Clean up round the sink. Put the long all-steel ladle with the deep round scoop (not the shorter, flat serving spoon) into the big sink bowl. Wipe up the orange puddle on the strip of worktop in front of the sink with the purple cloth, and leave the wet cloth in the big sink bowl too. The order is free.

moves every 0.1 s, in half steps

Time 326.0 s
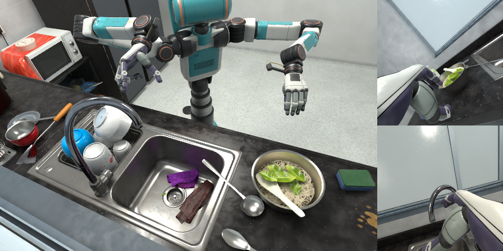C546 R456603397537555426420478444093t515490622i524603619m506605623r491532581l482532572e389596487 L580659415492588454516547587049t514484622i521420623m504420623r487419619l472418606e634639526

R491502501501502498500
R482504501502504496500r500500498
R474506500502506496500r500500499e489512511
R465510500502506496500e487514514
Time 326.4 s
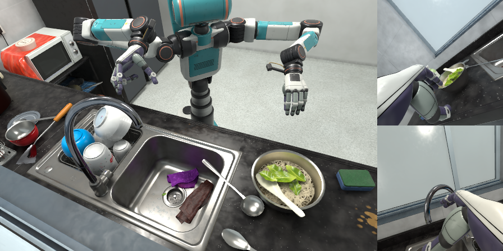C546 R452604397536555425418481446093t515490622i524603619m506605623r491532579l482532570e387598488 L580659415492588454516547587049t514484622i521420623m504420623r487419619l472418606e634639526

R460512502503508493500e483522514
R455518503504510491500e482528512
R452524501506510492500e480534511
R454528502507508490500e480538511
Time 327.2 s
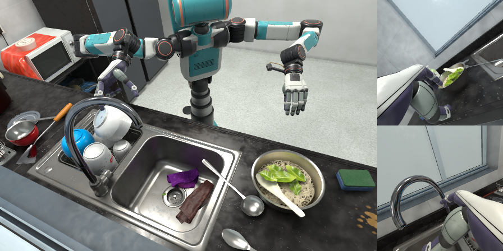C546 R434618397537557427411501455093t515490622i524603619m506605623r491532579l482532570e379615492 L580659415492588454516547587049t514484622i521420623m504420623r487419619l472418606e634639526

R488552497512502488500e491554485
R500554496512500488500e495552481
R511552494512496488500e498556475
R525550493511494489500e503552467
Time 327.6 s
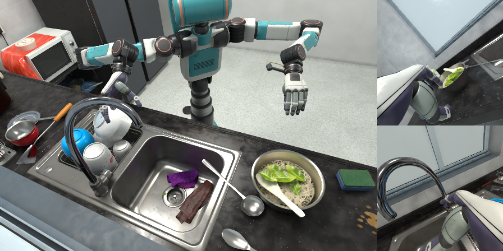C546 R435630396544560433412513454093t515490622i524603619m506605623r491532579l482532570e377627489 L580659415492588453516547587049t514484622i521420623m504420623r487419619l472418606e634639526

R538546492512490492500e506546459
R551542493511488494500
R557534494510486498500
R563530494509484499500e521526450 Le501500498
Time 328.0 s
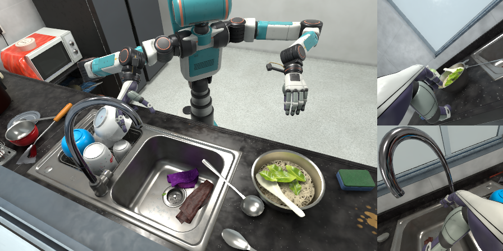C546 R447639394552563443418520447093t515490622i524603619m506605623r491532579l482532570e380636479 L580659415492588454516547587049t514484622i521420623m504420623r487419619l472418606e634639526

R567522496508484501500e525512447
R570514499505482504500e525504452
R569512501505482509500e527496453
R566506504504484510500e529488453
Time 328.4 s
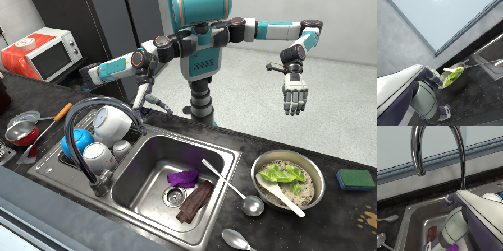C546 R460642395556567452423519439093t515490622i524603619m506605623r491532579l482532570e386638468 L580659415492588454516547587049t514484622i521420623m504420623r487419619l472418606e634639526

R560500506502486510500e529486458
R556500506500486511500e529484462
R550498506499486513500e524480469
R541496506499488513500e524476473
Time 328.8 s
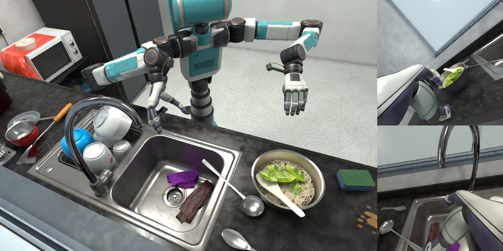C546 R474643396554573458430512430093t515490622i524603619m506605623r491532579l482532570e392634460 L580659415492588453516547587049t514484622i521420623m504420623r487419619l472418606e634639526

R534496508499492513500e521476476
R529494508500494511500e519476482 Le500494500
R525494507499494508500e517478490
R517494505497494507500e512484492
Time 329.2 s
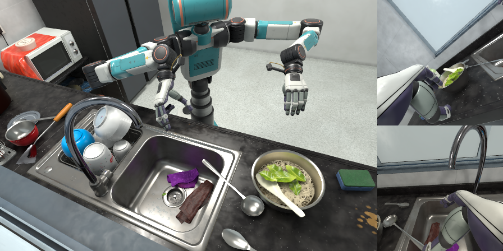C546 R479642398550577460432506427093t515490622i524603619m506605623r491532579l482532570e397629456 L580659415492588454516547587049t514484622i521420623m504420623r487419619l472418606e634638527

R512496503499496508500e510488491
R508498501e509490493
R506498502499498502500e505492498
L499498502
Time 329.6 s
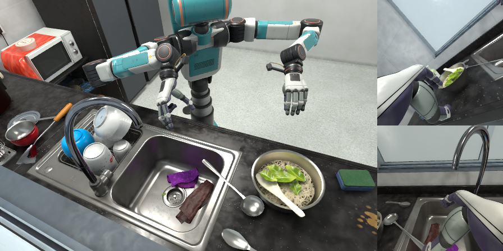C546 R481642398548578460434503425093t515490622i524603619m506605623r491532579l482532570e398626455 L580659415492588453516547587049t514484622i521420623m504420623r487419619l472418606e634638527

hold
hold
R499498502
hold
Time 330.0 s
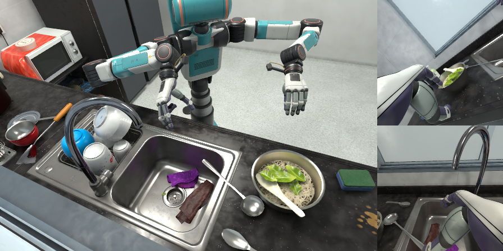C546 R481642398548578460434503425093t515490622i524603619m506605623r491532579l482532570e398626455 L580659415492588454516547587049t514484622i521420623m504420623r487419619l472418606e634638527

hold
R499498502
hold
hold
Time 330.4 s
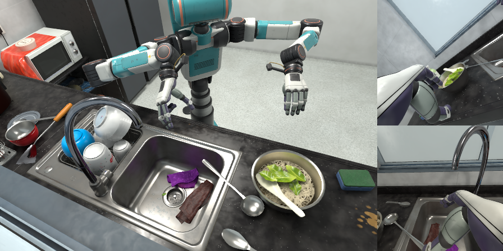C546 R481641398548578460434503425093t515490622i524603619m506605623r491532579l482532570e398626455 L580659415492588454516547587049t514484622i521420623m504420623r487419619l472418606e634638527

R503500499
R515512485503502503500t500503500i500497501m500497500
R531526468504504506500t500509502i500496501m500495501r500499498l501500499
R546542452508504508500t500501500i500499500m500499500r500500499l501500500
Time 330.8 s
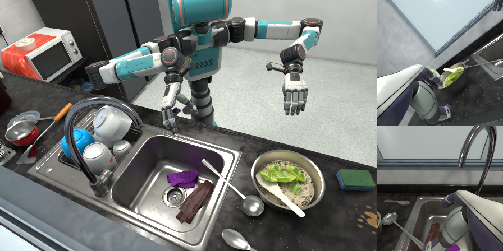C546 R486646393545580462432503426091t515495623i524600620m506602623r492531578l482532570e402626451 L580659415492588454516547587049t514484622i521420623m504420623r487419619l472418606e634638527

R557550444509504510500t500502500i500498501m500497500l500500501
R561554439509506510500t500503499i500496501m500495499l500500501e577502446
R563554438507506509500t500508499i500492502m500491499e579502451
R562552437507506509500t500510500i500492502m500490500e584504455
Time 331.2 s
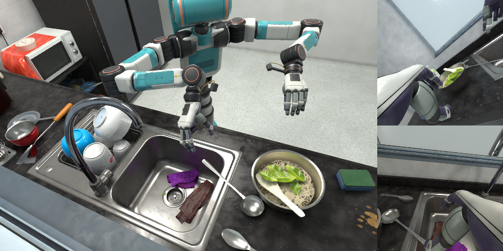C546 R499658380537586466429503429080t515500622i524595621m506595622r492532578l482532570e419627440 L580659415492588454516547587049t514484622i521420623m504420623r487419619l472418606e634638526

R561554439508506512500t500511500i500494502m501489500
R561554439508504512500t500511500i500493501m501489500
R561554439507504509500t500509500i500491501m500489500
R561552439507506509500t500507500i500489500m500489500
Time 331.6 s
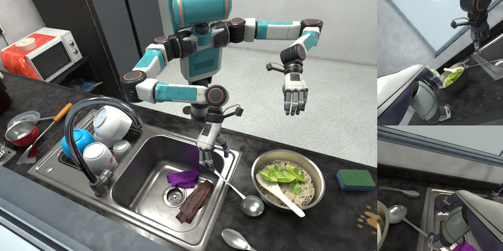C546 R512670367529591471426501432057t515512622i524585623m506582623r492532578l482532570e439630432 L580659415492588453516547587049t514484622i521420623m504420623r487419619l472418606e634638527

R558550440507506509500t500505500i500489500m500489500e603512483
R549542451505504509500t500505500i500489500m500489500
R535530465504502506500t500506500i500490500m500495500
R517516481t500507500i500495500m500496500
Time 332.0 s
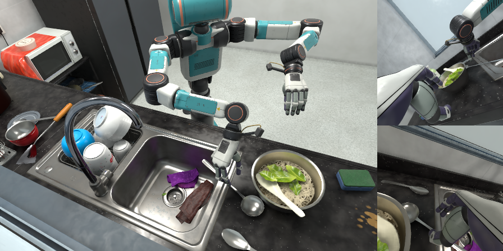C546 R521679358522594474425500434039t515518622i524573623m506571623r492532578l482532570e459633429 L580659415492588453516547587049t514484622i521420623m504420623r487419619l472418606e634638527

R505502493t500507500i500496500
Rt500502500
Rt501511497i499491499m500493498r500499497l501500498
Rt500501500i500499500m499500500r500500499l500500501
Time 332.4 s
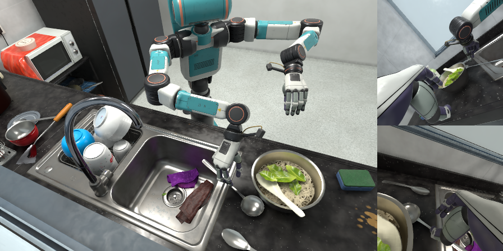C546 R522679357522594474425500434024t516527621i523566623m506566622r492531577l482532569e460634429 L580659415492588454516547587049t514484622i521420623m504420623r487419619l472418606e634638527

Rt500504499i500498500m500499500l500500501
R504508495503502503500t499499501i500503500m500503501r500500501
R511524485511502509500
R515540480516500513500i500501500m500501500
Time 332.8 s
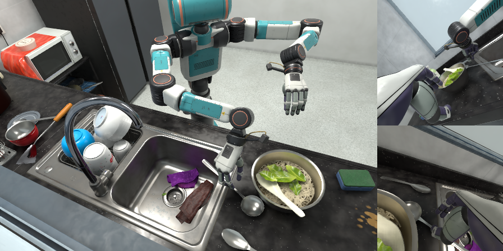C546 R524683355518596479424500435026t515527622i523568623m506568623r492531578l482532571e465635430 L580659415492588454516547587049t514484622i521420623m504420623r487419619l472418606e634638527

R517550481518500514500
R513548486512500512500
R507540494
R501524498
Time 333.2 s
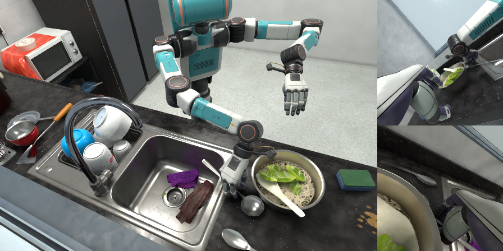C546 R526692353511598487424500435026t515527622i523568623m506568622r492531578l482532571e478640432 L580659415492588454516547587049t514484622i521420623m504420623r487419619l472418606e634638527

R498510499
R500504500500500500500
Rm500501501
Rt500504500i500497500m500499501
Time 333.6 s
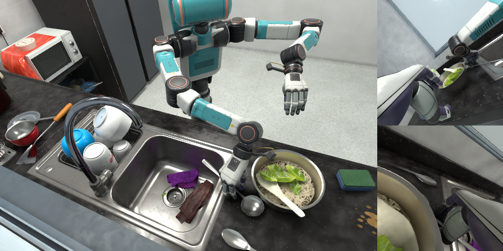C546 R525693352511598486424499435026t515527622i523568623m506567622r492531578l482532571e478641432 L580659415492588453516547587049t514484622i521420623m504420623r487419619l472418606e634638527

Rt500505500i500496500m500498501
Rt500505500i500496500m500497501
Rt500505500i500495500m500497501
Rt500504500i500495499m500496500
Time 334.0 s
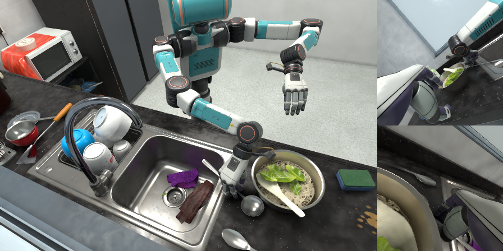C546 R525693352511598486424499435016t515533622i524562623m506565623r492531578l482532571e478641432 L580659415492588453516547587049t514484622i521420623m504420623r487419619l472418606e634638527

Rt500504500m500495500
Rt500504500i500497500m500494500
Rt500504500i500499500
Rt500499500m500494500
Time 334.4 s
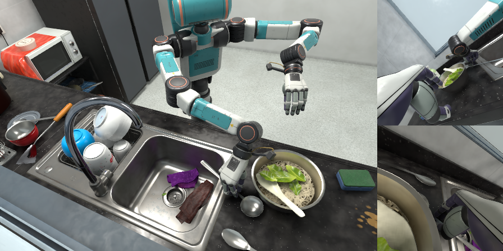C546 R525693352510598486424499435011t515536622i524560622m507563624r492531578l482532571e478640432 L580659415492588453516547587049t514484622i521420623m504420623r487419619l472418606e634638527

Ri500504500m500493499
Rm500493499
Rm499493499
Rm499494500
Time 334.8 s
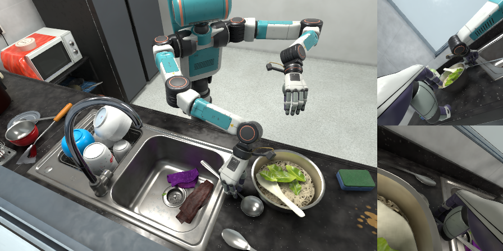C546 R525693352511598486424499435012t515534622i524563623m507558623r492531578l482532571e478641432 L580659415492588453516547587049t514484622i521420623m504420623r487419619l472418606e634638527

Rm499494500
Rt500506498i500496499m500497498
Rt501514495i499492498m499493496r500499496l501500498
Rt502522491i498488497m499489493l502499496
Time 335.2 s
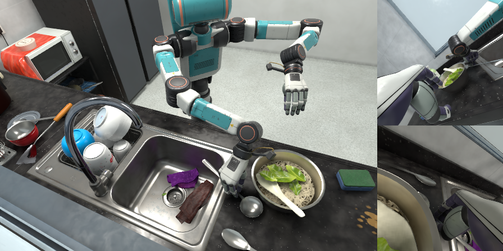C546 R525693352511598486424499435006t515537621i523560622m506557623r492531577l482532569e478640432 L580659415492588454516547587049t514484622i521420623m504420623r487419619l472418606e634638527

Rt502521491i498490497m499487493r500499496
Rr500499496l502500496
Rt502519492r500499496l502500496
Rt502519491r500499496l501499496
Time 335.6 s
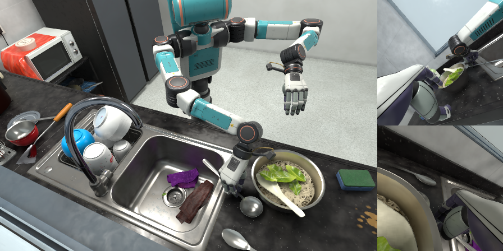C546 R525693352511598486424499435005t515537621i523558622m507556622r492530573l483531564e478641432 L580659415492588453516547587049t514484622i521420623m504420623r487419619l472418606e634638527

Rr500499496l501499496
Rt502520491r500499496l501499496
R503494503r500499496
R503478503m498488495r500499496l500500498
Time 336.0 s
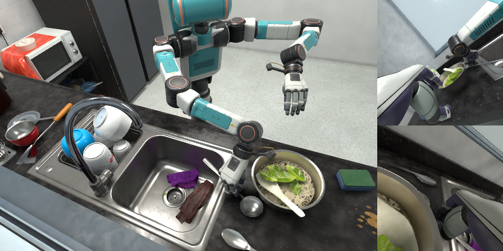C546 R525693353511599487424500435005t516537621i523558622m507556622r492529569l484530560e478640432 L580659415492588454516547587049t514484622i521420623m504420623r487419619l472418606e634638527

R490460504t501516493i500494498m498490495r500499496
R470450509t501513495i500495499m499491496r500500496l500501499
R460454511t501514494e445468492
R464464513t501516493i499493498m499490495l500501499
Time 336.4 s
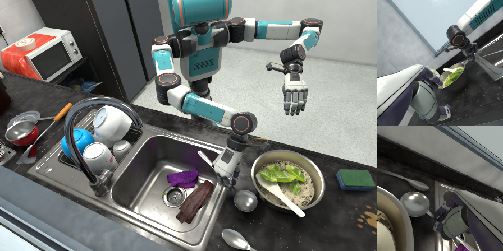C546 R520684354511598486424499435006t516537621i523559622m507556623r492528566l483530558e470635430 L580659415492588454516547587049t514484622i521420623m504420623r487419619l472418606e634638527

R476478511t501519492i499491498m499489495r500501497
R487490505t501520491
hold
Rm498488494
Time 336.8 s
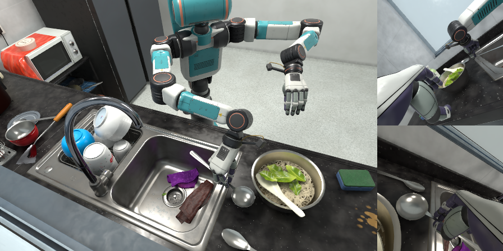C546 R517681355511598487424500435005t515537621i524558622m508557623r492529564l483531556e465633430 L580659415492588454516547587049t514484622i521420623m504420623r487419619l472418606e634638527

hold
R485498500
R458500502
R428500502500498500500
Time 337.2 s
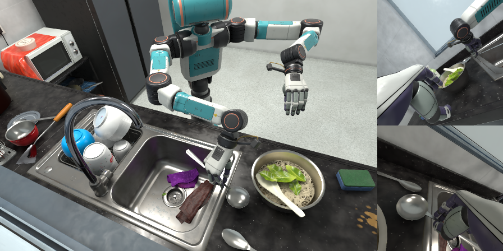C546 R513681355511598487424500435005t515537621i524558622m506557623r492529564l483531556e461633429 L580659415492588454516547587049t514484622i521420623m504420623r487419619l472418606e634638527

R405500503
R394500503e399496512
R392502504e401494519
R392502504502498501500e405496525
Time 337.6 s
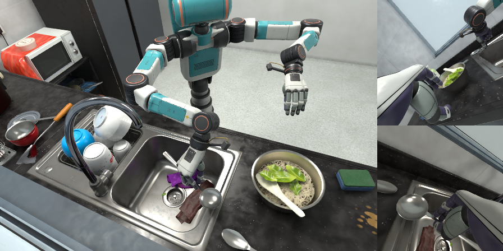C546 R488682356511598486425500434005t515537621i524558622m506557623r492529564l483531556e440633431 L580659415492588454516547587049t514484622i521420623m504420623r487419619l472418606e634638527

R392506504
R401522503500498500500
R417550502
R441576501
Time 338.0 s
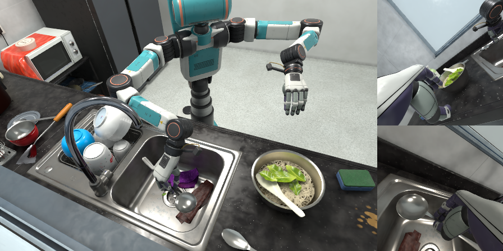C546 R468690356511598487426500433005t515537621i524558622m506557623r492529564l483531556e423636437 L580659415492588454516547587049t514484622i521420623m504420623r487419619l472418606e634638527

R471594501t503519491e486534507
R491604501e505536498
R499606502500500500500e513542495
R499608502e518546494
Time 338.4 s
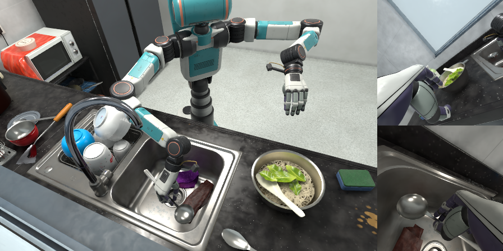C546 R466710356511599487426500433005t515537621i524558622m506556623r492529564l483531556e422645437 L580659415492588454516547587049t514484622i521420623m504420623r487419619l472418606e634638527

R500606500e521546496
R502596501e523544497
R499580502e520538498
R499562502
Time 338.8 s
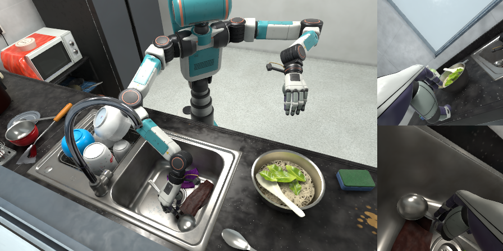C546 R465733356511599487426500433005t515537621i524558622m506556623r492529564l483531556e427654436 L580659415492588454516547587049t514484622i521420623m504420623r487419619l472418606e634638527

R499548502
R500532500t501510496i499496499m499494497
R500512500t499500500i500499500m500501500r501500500
Rt500499500i500501500r500500499
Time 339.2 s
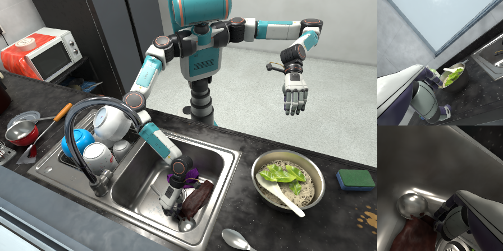C546 R465739356512598487426500433007t515536621i524558622m506558623r493529564l483531557e429658437 L580659415492588453516547587049t514484622i521420623m504420623r487419619l472418606e634638527

Rr499500500
Rt500499500i500501500m500501500r499500500
hold
Rt500495500i500505501m500505500r500500501
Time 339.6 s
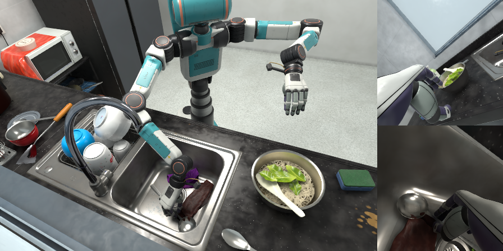C546 R465739356512598487426500433009t515535621i524560622m506559623r492529564l483531557e429658437 L580659415492588454516547587049t514484622i521420623m504420623r487419619l472418606e634638527

Rt500492500i500508501m500508500r500500503l500500502
Rt500494500r499501510l500500509
Rt500498501i500503500l500500506
Rr499501506l500501509
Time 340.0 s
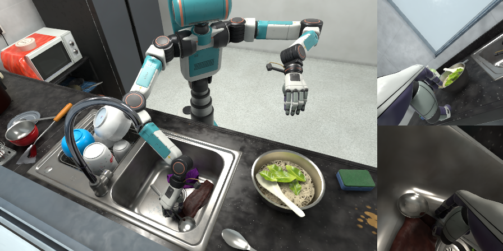C546 R466739356512598487426500433023t515529622i524567623m506566623r492530572l482531563e429658437 L580659415492588454516547587049t514484622i521420623m504420623r487419619l472418606e634638527

Ri500499499m500500499r500501503
Ri500499500r500501503l500502506
Rr500501503l500501502
Rl500501502
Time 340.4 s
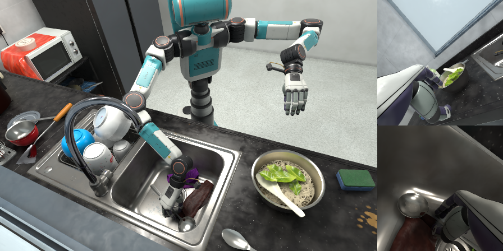C546 R466739356512598487426500433022t515529622i524566623m506566623r491531577l482532569e429658437 L580659415492588454516547587049t514484622i521420623m504420623r487419619l472418606e634638527

Rl500500502
hold
R500484500t500498500i500502500m500501501
R499456502
